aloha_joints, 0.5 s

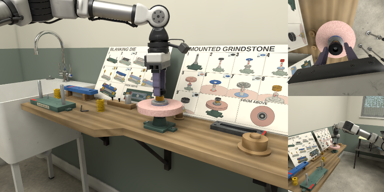R joints -29 112 106 77 65 79 -164, 840 -89 130, 1 -1 -100, -85 -52 -1, 51. Torso joints 635. Base. Camera 377 -598 277, 60 77 -23, 79 -62 -2
[-0.498, 1.950, 1.857, 1.339, 1.133, 1.387, -2.870, 0.47, 0.635, 0.000, 0.000, 0.000]

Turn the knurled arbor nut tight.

[-0.508, 1.927, 1.824, 1.340, 1.163, 1.407, -2.573, 0.28, 0.635, 0.000, 0.000, 0.000]
